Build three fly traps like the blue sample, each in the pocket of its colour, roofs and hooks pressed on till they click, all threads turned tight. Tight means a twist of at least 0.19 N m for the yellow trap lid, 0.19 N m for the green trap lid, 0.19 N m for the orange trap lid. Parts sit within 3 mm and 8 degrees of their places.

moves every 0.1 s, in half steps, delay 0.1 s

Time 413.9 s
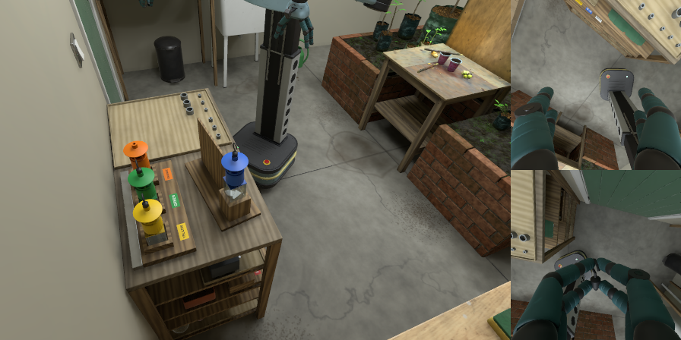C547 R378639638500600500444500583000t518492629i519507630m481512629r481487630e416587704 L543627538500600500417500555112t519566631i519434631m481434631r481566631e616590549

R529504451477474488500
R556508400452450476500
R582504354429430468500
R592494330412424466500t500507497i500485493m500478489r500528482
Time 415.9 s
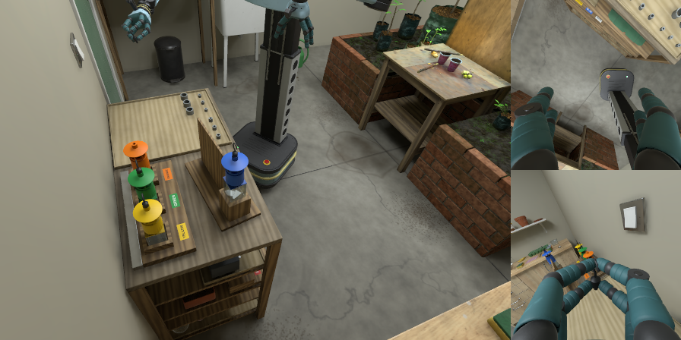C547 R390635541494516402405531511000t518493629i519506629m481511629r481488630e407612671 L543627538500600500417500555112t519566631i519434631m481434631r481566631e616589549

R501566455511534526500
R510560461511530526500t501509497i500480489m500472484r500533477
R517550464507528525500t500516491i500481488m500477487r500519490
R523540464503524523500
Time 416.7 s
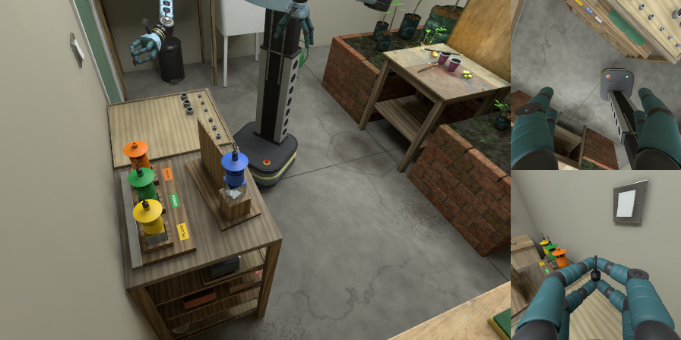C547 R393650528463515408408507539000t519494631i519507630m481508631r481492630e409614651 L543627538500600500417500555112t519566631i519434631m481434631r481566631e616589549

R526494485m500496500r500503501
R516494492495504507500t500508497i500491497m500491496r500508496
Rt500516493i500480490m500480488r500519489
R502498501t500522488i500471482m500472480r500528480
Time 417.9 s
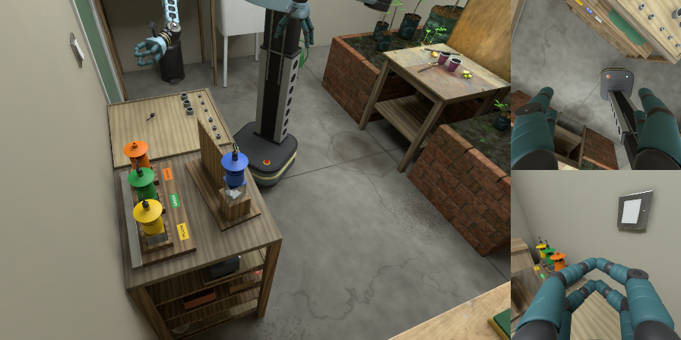C547 R397649525458509410409502542000t519495629i519506629m481505630r481494630e412617646 L543627538500600500417500555112t519566631i519434631m481434631r481566631e617589549

Rt500498500i500501500
hold
Rm500499499
Rt500508496i500488494m500487493r500513493
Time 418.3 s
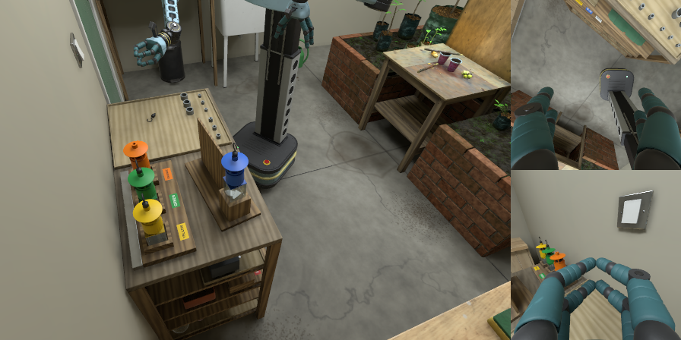C547 R397649525458509410409502542000t519493630i519508630m481506630r481492630e412617646 L543627538500600500417500555112t519566631i519434631m481434631r481566631e617589549

Rt500516492i500478486m500477485r500523485
Rt500499502i500502502m500501501r500499501
Rt500497502m500503502r500497502
Rt500498502
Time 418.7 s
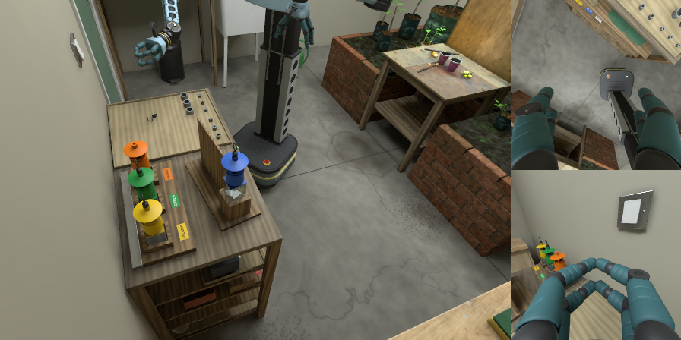C547 R397649525458509410409502542000t519494630i519507630m481506630r481493630e412617646 L543627538500600500417500555112t519566631i519434631m481434631r481566631e617589549

Ri500500501r500500501
Rt500500499i500499499m500500499r500500499 B502502500
Rt500508495i500486493m500487493r500513493 B507506500
Rt500516491i500476485m500476485r500524485 B514513500
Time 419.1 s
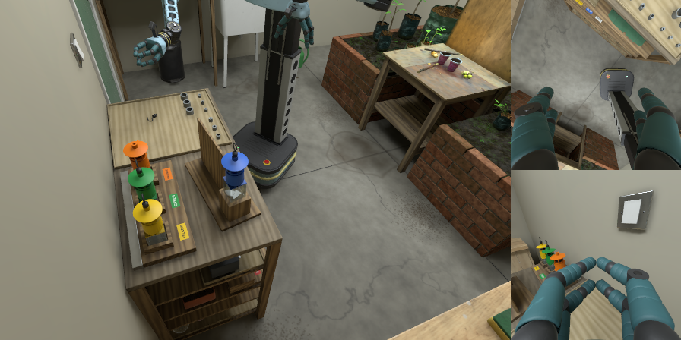C547 R397649524458509410409502542000t519493631i519508631m481507630r481492631e412617646 L543627538500600500417500555112t519566631i519434631m481434631r481566631e617589548

Rt500518490i500473482m500473482r500527482 B522521500
Rt500511494i500482489m500482489r500518489 B530527500
Rt500498502i500502502m500503502r500497502 B536533501
B541538501
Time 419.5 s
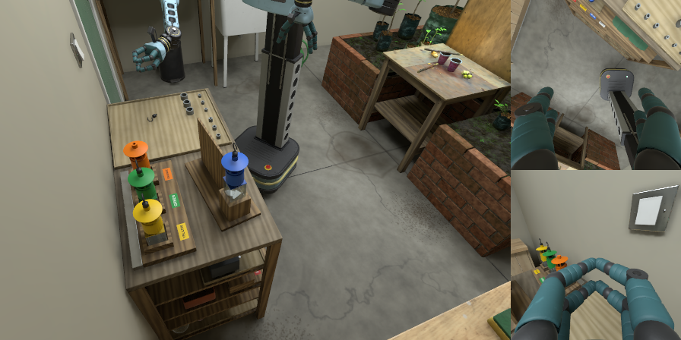C547 R399649510458509410409502542000t519495629i519505629m481505629r481494629e414618634 L545627524500600500417500555112t519566631i519434631m481434631r481566631e618590537

Rt500498502 B545542500
B548544500
Rt500502498i500496497m500496497r500504497 B550546501
Rt500511494i500483491m500484491r500516491 B550546501
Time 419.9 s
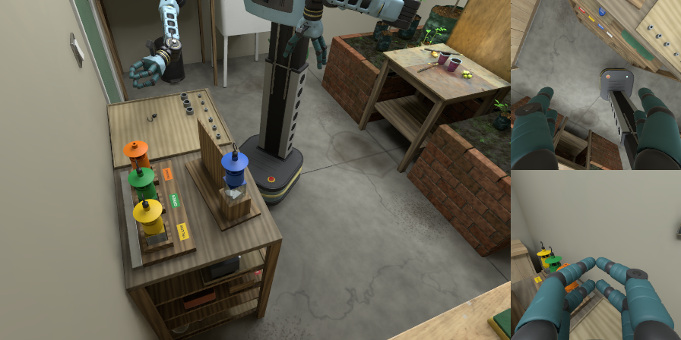C547 R404649483458509409409502542000t519492631i519508631m481507631r481491631e418617608 L550627497500600500417500555112t519566631i519434631m481434631r481566631e623590511

Rt500517489i500474482m500475483r500526483 B549546500
Rt500515491i500477485m500478485r500523486 B548544500
Rt500508496i500486492m500487493r500513493 B545541500
Rt500501499i500497498m500497498r500503498 B540537501
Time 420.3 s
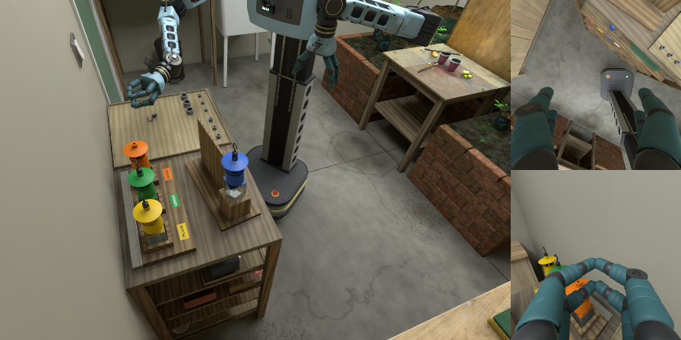C547 R409649455459509409409502542000t519495629i519505629m481504629r481494629e423617580 L555627468500600500416500555112t519566631i519434631m481434631r481566631e628589483

Rt500498501i500501500m500502500r500498500 B534532501
Ri500501500 B528526500
Rt500499500 B521519500
Rt500503498i500495497m500495498r500505498 B514512500
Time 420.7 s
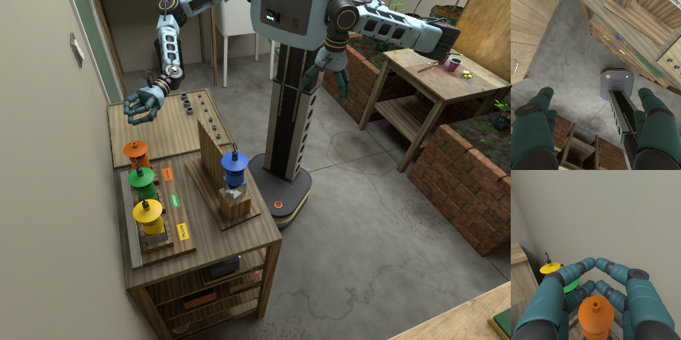C547 R412649436459509409409502542000t519492630i519507630m481507629r481492629e426617560 L558627450500600500416500555112t519566631i519434631m481434631r481566631e631589463

Rt500511494i500484490m500484491r500516491 B506506500
Rt500517489i500475482m500475483r500525483
Rt500511493i500483489m500483489r500517489
Rt500504498i500492496m500493496r500507496
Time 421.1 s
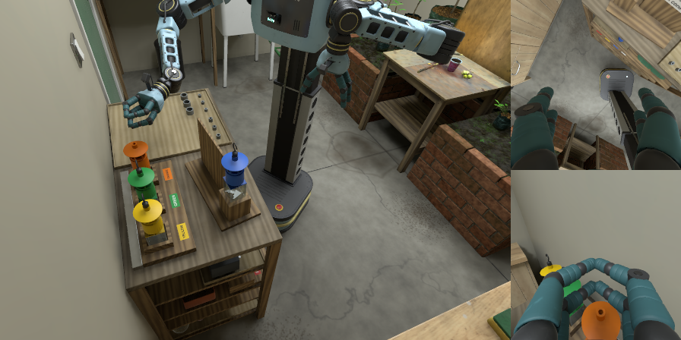C547 R413649433459509409409502542000t519494628i519505628m481505628r481494628e427617555 L559627447500600500416500555112t519566631i519434631m481434631r481566631e632589458

Rt500497502i500503501m500503501r500497501
Rm500503501
Rt500498501r500498501
Rt500501499i500497499m500498499r500503499
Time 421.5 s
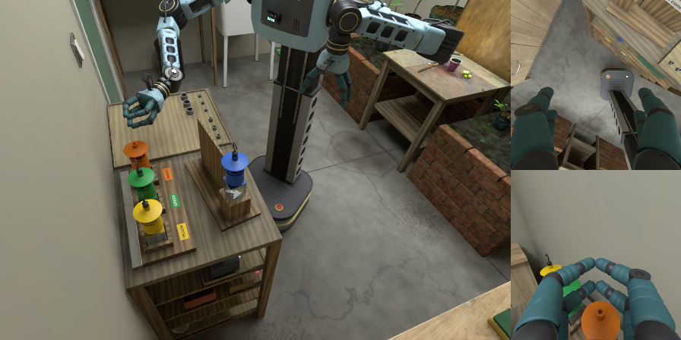C547 R413649433459509409409502542000t519492630i519507629m481507629r481492629e427617554 L558627447500600500416500555112t519566631i519434631m481434631r481566631e632590458

Rt500510495i500485492m500485492r500515492
Rt500518490i500475484m500475484r500525484
Rt500515492i500479487m500478487r500521487
Rt500508497i500488494m500488494r500512494
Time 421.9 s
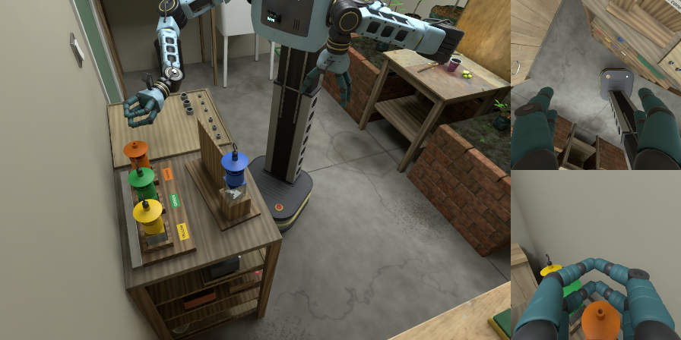C547 R413649433459509409409502542000t519494628i519504627m481505627r481494627e427617555 L559627447500600500416500555112t519566631i519434631m481434631r481566631e632589458

Rt500501500i500498499m500498499r500502499
Rt500497502i500503502m500503502r500497502
Ri500503501m500503501r500497501
hold
Rt500507496i500490495m500490495r500511495
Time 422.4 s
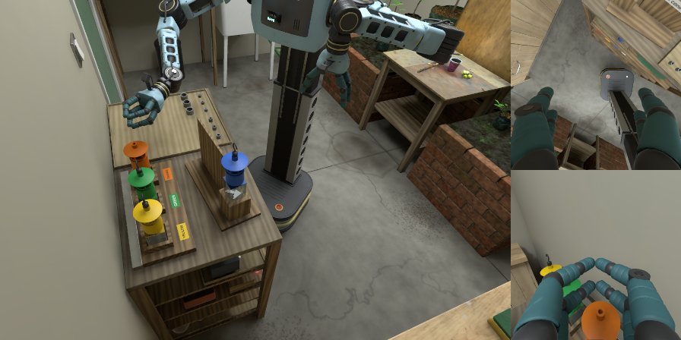C547 R413649433459509409409502542000t519491630i519507629m481507629r481491629e427617555 L559627447500600500416500555112t519566631i519434631m481434631r481566631e632589458

Rt500516491i500478487m500478487r500522487
Rt500518490i500475484m500475484r500525484
Rt500511495i500484491m500484491r500516491
Rt500504499i500494497m500493497r500507497
Rt500497501i500503501m500503501r500497501
Rm500503501r500497501
hold
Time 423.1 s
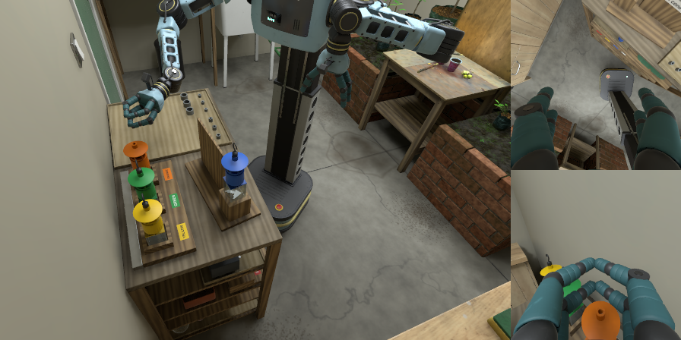C547 R413649433459509409409502542000t519492629i519506628m481506629r481492629e427617555 L558627447500600500416500555112t519566631i519434631m481434631r481566631e632589458

Rt500503498i500497498m500496498r500504498
Rt500511494i500484491m500484491r500516491
Rt500518490i500475484m500474483r500526484
Rt500513493i500480488m500479488r500521488
Rt500507498i500490495m500489495r500511495
Rt500500501i500499500m500499500r500501500
Rt500497502i500504502m500503501r500497501
hold
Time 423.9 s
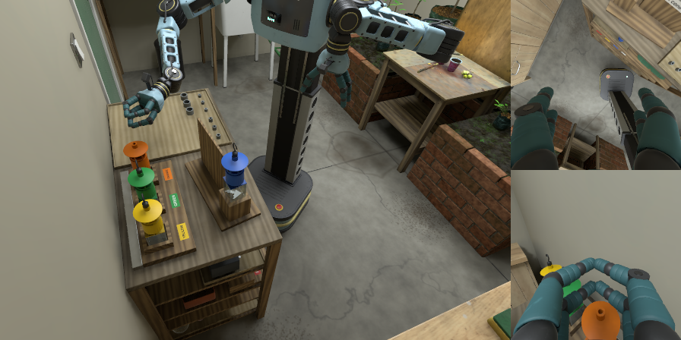C547 R413649433459509409409502542000t519493629i519505627m481505628r481494628e427617555 L558627447500600500416500555112t519566631i519434631m481434631r481566631e632589458

hold
Rt499507496i500490495m500489495r500511495
Rt499516491i500478487m500478487r500522487
Rt500518490i500475484m500475484r500525484
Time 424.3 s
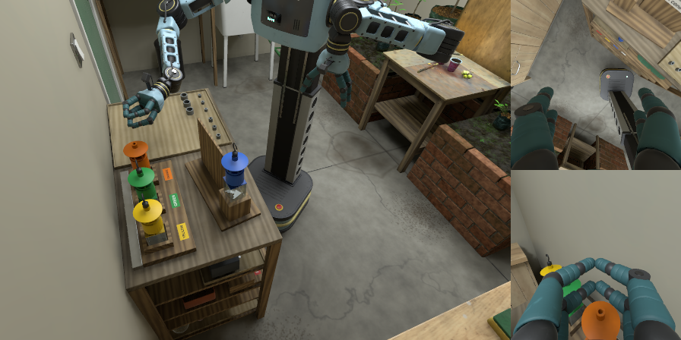C547 R413649433459509409409502542000t519493629i519505628m481505628r481493628e427617555 L558627447500600500416500555112t519566631i519434631m481434631r481566631e632589458

Rt500510495i500485491m500484491r500516491
R492502510501498498500t500507496i500489493m500488493r500512493
R473506523502494496500t500495500i500502499m500502499r500499499
R455514540504488495500t500482503i500519503m500519503r500483503
R442522556508484492500t500477503i500526504m500525503r500476503
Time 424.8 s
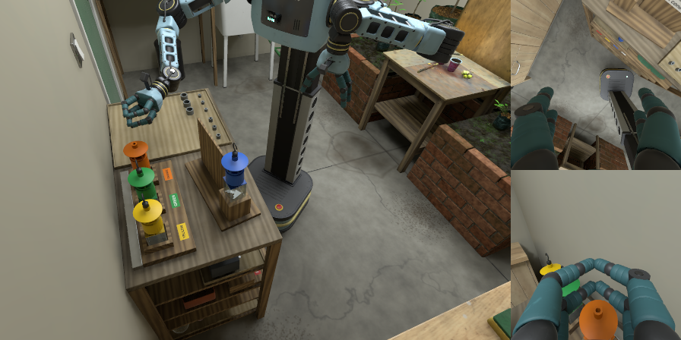C547 R411650434460510409409503540000t519491628i519505627m481506628r481493628e427617556 L559627447500600500416500555112t519566631i519434631m481434631r481566631e632589458

R439530568513480490500t500482502i500522503m500521503r500480503
R440538577518478488500t500492500i500512501m500511501r500489501
R445548586523476486500t500499500i500503500m500503500r500497500
R452558595531476483500t500502500
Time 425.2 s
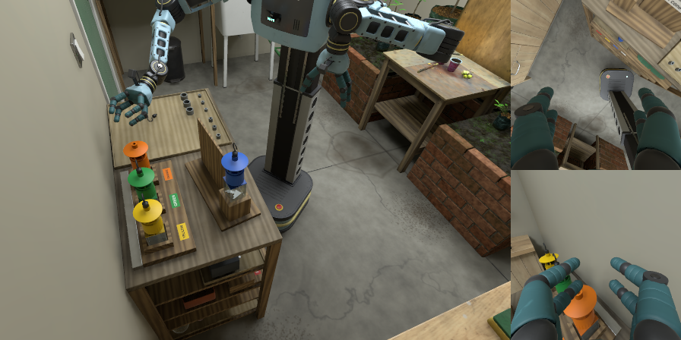C547 R402655444471518406405506531041t519471631i519528631m481528631r481472631e424615565 L558627447500600500416500555112t519566631i519434631m481434631r481566631e632589458

R459568604540476482500i500499500m500499500r500501500
R466576614547478480500t500502500i500498500
R474582621554482479500m500498500r500502500
R480586628562486476500
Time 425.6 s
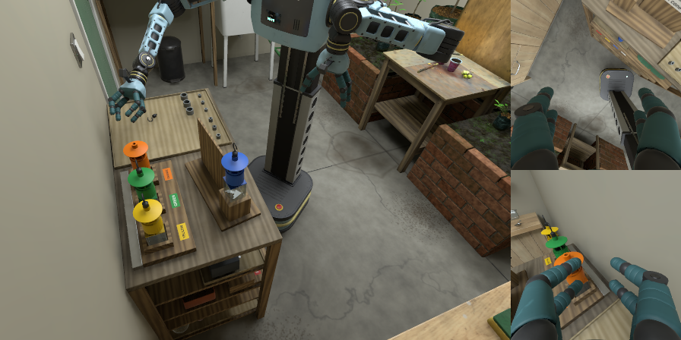C547 R396666460485539409403510520038t519473631i519527631m481527631r481473631e423614577 L558627447500600500416500555112t519566631i519434631m481434631r481566631e632590458

R485590635566492476500t500501500
R488590640573496476500
R491588643575502477500i500499500
R493580642577508480500t500501500m500499500r500501500
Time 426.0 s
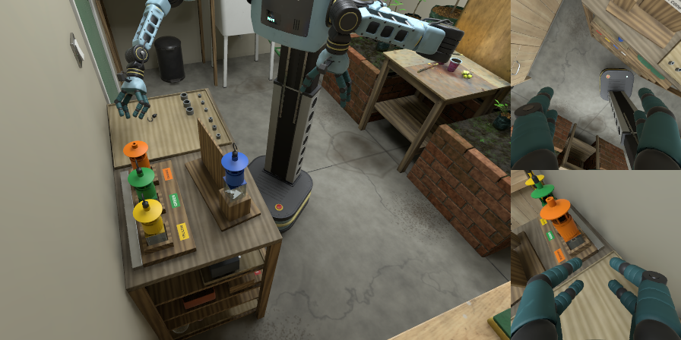C547 R394681481497569428403516520036t519474631i519527631m481526631r481474631e421606583 L558627447500600500416500555112t519566631i519434631m481434631r481566631e632590458

R497572639576512484500
R497562633574516487500
R501554624571518490500
R504544612568518493500
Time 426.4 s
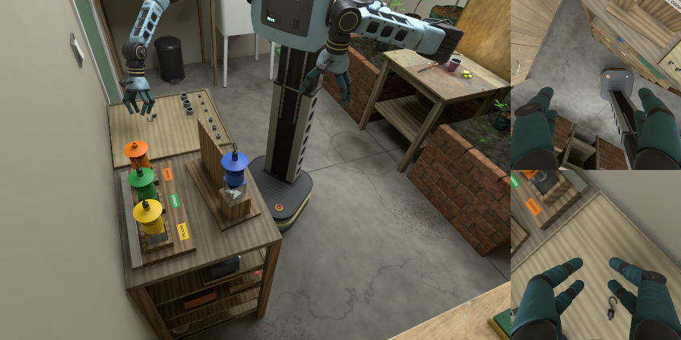C547 R393693503501591460406515532035t519475631i519526631m481526631r481475631e421603585 L558627447500600500416500555112t519566631i519434631m481434631r481566631e632590458

R506534600562518497500
R506526585556518500500
R507524568545516501500
R507532542
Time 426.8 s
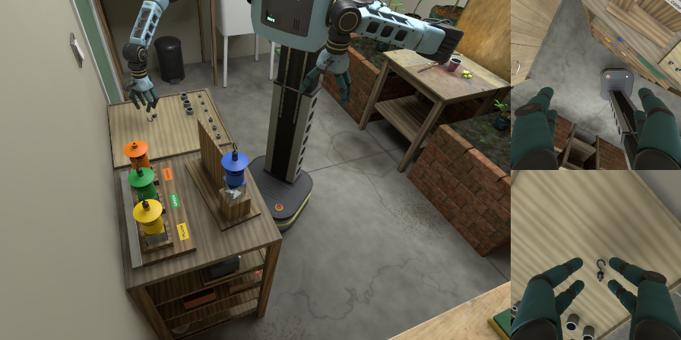C547 R394699519501600491410505544035t519475631i519526631m481525631r481475631e420602583 L558627447500600500416500555112t519566631i519434631m481434631r481566631e632590458

R505536519
R503536508506502500500
R503528503
R502518501
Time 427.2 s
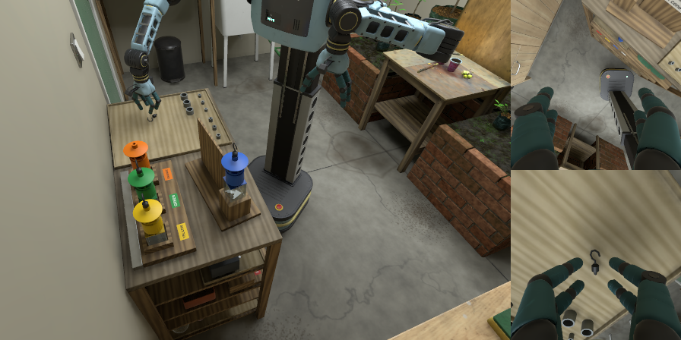C547 R394705523500600500412500548035t519475631i519526631m481525631r481475631e420604580 L558627447500600500416500555112t519566631i519434631m481434631r481566631e632590458

R502508501
hold
hold
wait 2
R504514502t500501500i500498500m500498500r500502500
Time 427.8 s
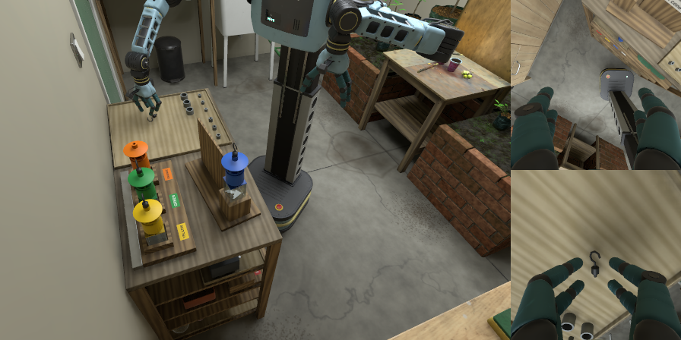C547 R394706523500600500412500548035t519475631i519526631m481525631r481475631e421605579 L558627447500600500416500555112t519566631i519434631m481434631r481566631e632589458

R506530502t500505499i500493499m500493499r500507499
R507542503t500501500i500498500m500498500r500502500
R506546502500502500500t500504500i500494499m500493499r500506499
R504542502t500499501i500502501m500502501r500498501
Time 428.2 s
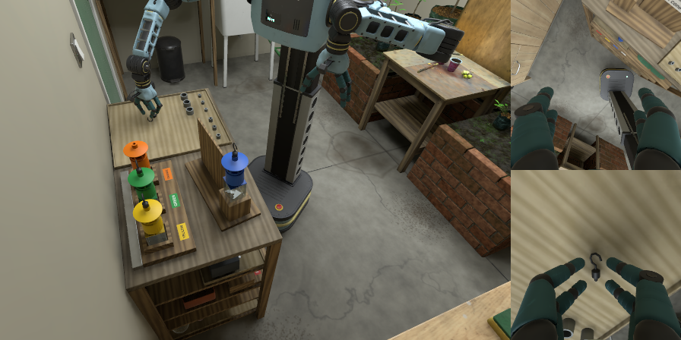C547 R395711524501600500412500548029t519477630i519522630m481522631r481478630e421606577 L558627447500600500416500555112t519566631i519434631m481434631r481566631e632590458

R501534503i500502501
R502522501499500502500
R501512503m500502500
R502506501
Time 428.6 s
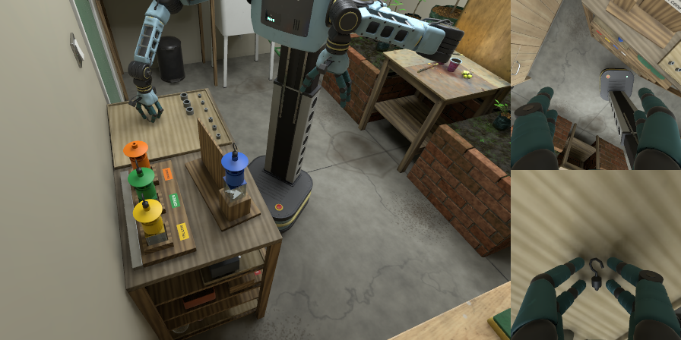C547 R395716524501600500412500548030t519477631i519523631m481523631r481477631e421610574 L558627447500600500416500555112t519566631i519434631m481434631r481566631e632589458

R502502501
hold
Rt500506500i500495500m500495500r500505500
hold
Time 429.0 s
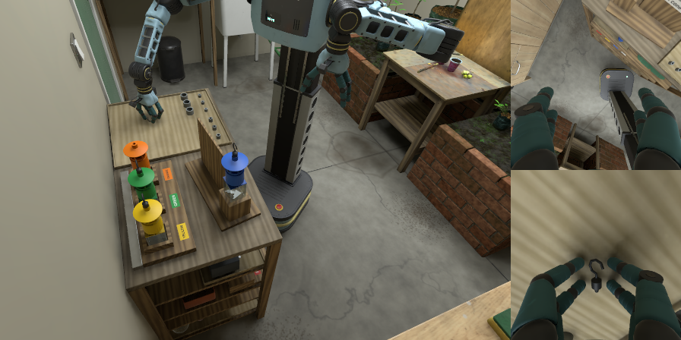C547 R395717523500600500412500548030t519477631i519523631m481523631r481477631e422610574 L558627447500600500416500555112t519566631i519434631m481434631r481566631e632589458

Rt500506500i500495500m500495500r500505500
Rt500506500i500495500m500495500r500505500
Rt500506500i500495500m500495500r500505500
Rt500506500i500495500m500495500r500505500
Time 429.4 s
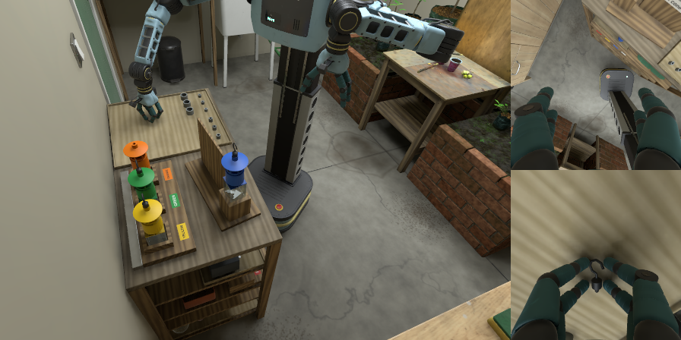C547 R395717523500600500412500548016t519485631i519517631m481517631r481483631e422610574 L558627447500600500416500555112t519566631i519434631m481434631r481566631e632590458

Rt500506500i500495500m500495500r500505500
Rt500501500i500495500m500499500r500501500
Rt500503498i500495498m500495498r500505498
Rt500506497i500491496m500490496r500510496
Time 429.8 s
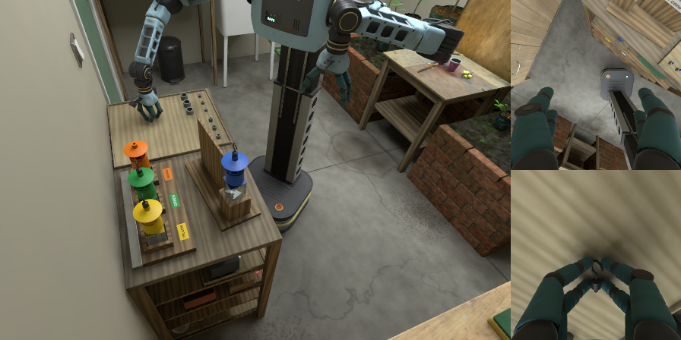C547 R395717523500600500412500548009t519489632i519514632m481515632r481485632e422610574 L558627447500600500416500555112t519566631i519434631m481434631r481566631e632589458

Rt500509495i500488494m500486494r500515493
Rt500508497
Rm500488495
Ri500491497
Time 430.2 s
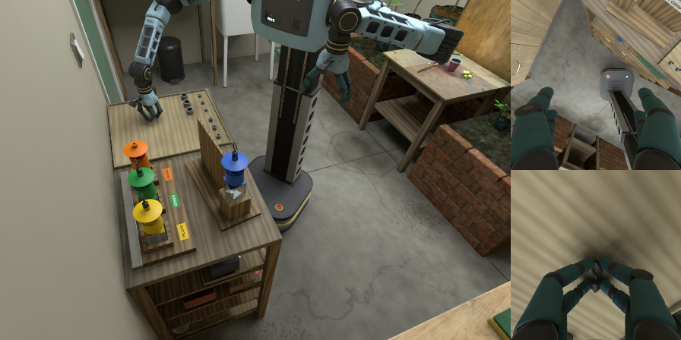C547 R395717523500600500412500548004t519491630i519511630m481513630r481486631e422610574 L558627447500600500416500555112t519566631i519434631m481434631r481566631e632590458

hold
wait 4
R503498503
hold
hold
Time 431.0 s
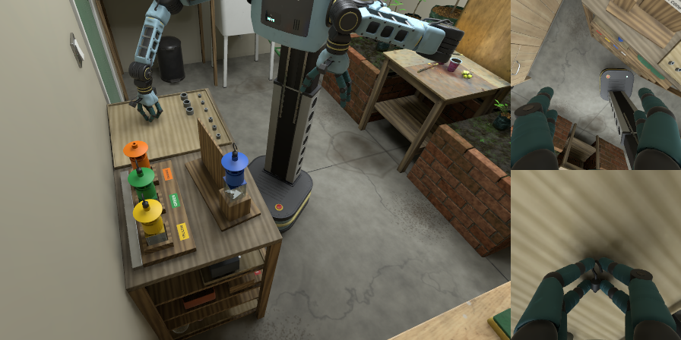C547 R395717523500600500412500548003t519491630i519511630m481513630r481486631e422610574 L558627447500600500416500555112t519566631i519434631m481434631r481566631e632590458

hold
R502490501
R502480501
R502462501
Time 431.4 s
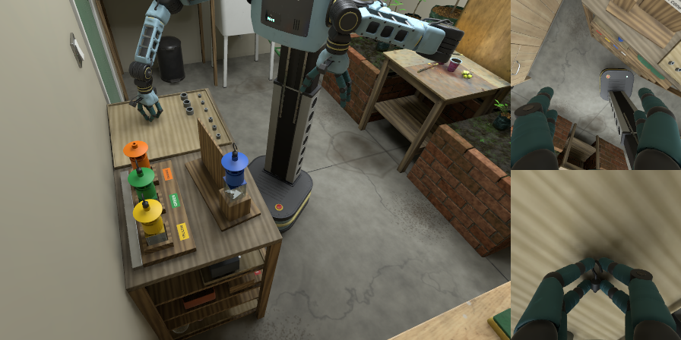C547 R395716524500600500412500548003t519491630i519511630m481513630r481486631e422610574 L558627447500600500416500555112t519566631i519434631m481434631r481566631e632590458

R503452499498500499500e494470519
R507454488488496497500
R514464471476492495500t500505498i500491496m500489496r500516493
R522472453466486494500
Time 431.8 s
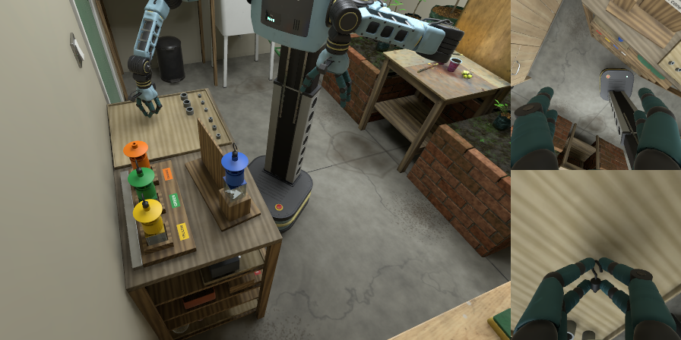C547 R396710522500600497412502547003t519491630i519511630m481513630r481486631e421606577 L558627447500600500416500555112t519566631i519434631m481434631r481566631e632590458

R524470441457484495500
R523464427449482498500
R522454416445480503500
R520444404440480508500
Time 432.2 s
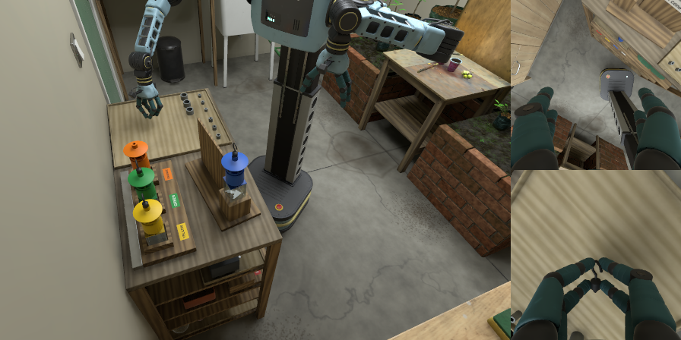C547 R399705512504597475408513538003t519491630i519511630m481513630r481486631e421605582 L558627447500600500416500555112t519566631i519434631m481434631r481566631e632590458

R518434395437480511500
R514426387436482514500
R513418380434484518500
R513410375432488524500
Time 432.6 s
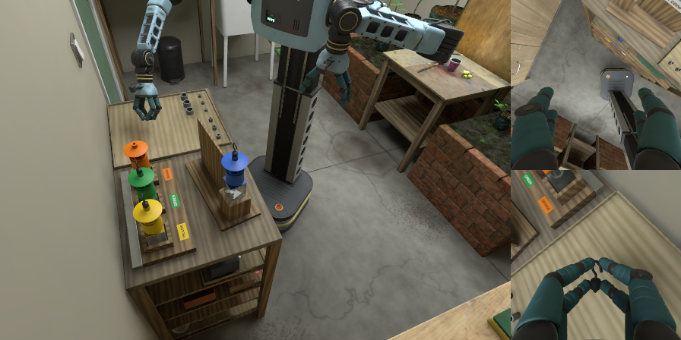C547 R401695495503584446404518523003t519491630i519511630m481513630r481486631e421605585 L558627447500600500416500555112t519566631i519434631m481434631r481566631e632590458

R511404373433490526500
R511402373434494529500
R513402373437500528500
R514404376438506529500
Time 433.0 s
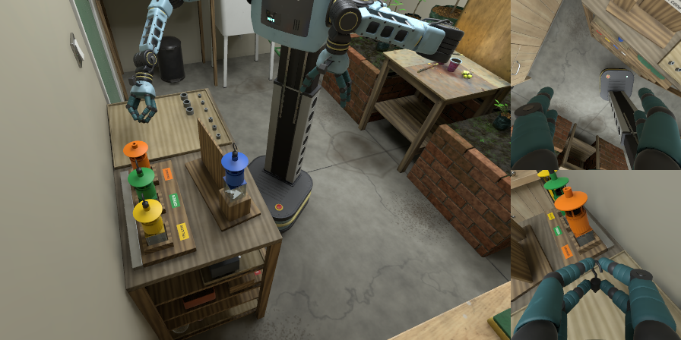C547 R403680474496560420401510512003t519491630i519511630m481513630r481486631e422608583 L558627447500600500416500555112t519566631i519434631m481434631r481566631e632590458

R517408379442510526500e509538447
R520414385444514525500
R520424394450520521500
R521436403456524517500
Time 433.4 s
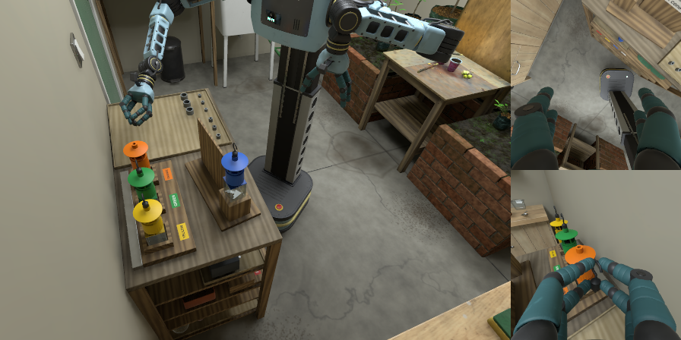C547 R404666455486533407401500515003t519491630i519511630m481513630r481486631e422612576 L558627447500600500416500555112t519566631i519434631m481434631r481566631e632589458

R521446411462526514500
R525460419469528511500
R525472428475530507500
R527484440481530503500
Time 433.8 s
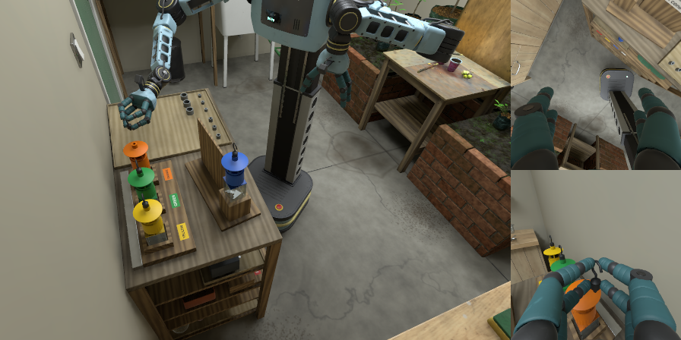C547 R407658441472512405404497528003t519491630i519511630m481513630r481486631e425617564 L558627447500600500416500555112t519566631i519434631m481434631r481566631e632589458

R526494452487528499500
R521510470492520499500i500492497r500517492
R513522484
R507530494
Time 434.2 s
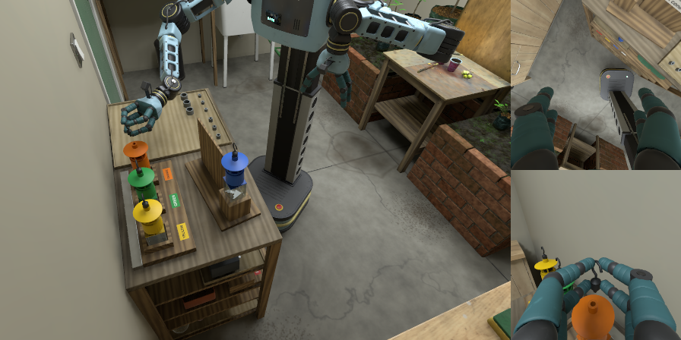C547 R410657433459506409409500541003t519491630i519511630m481513630r481486631e429622554 L559627447500600500416500555112t519566631i519434631m481434631r481566631e632589458

R502530501
R501524503
R501518503
hold
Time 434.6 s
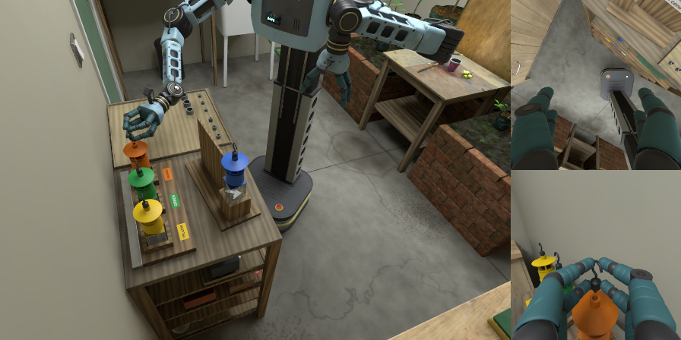C547 R410661433458505409409500542003t519491630i519511630m481513630r481486631e432624552 L558627447500600500416500555112t519566631i519434631m481434631r481566631e632589458

hold
hold
hold
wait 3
R498498504
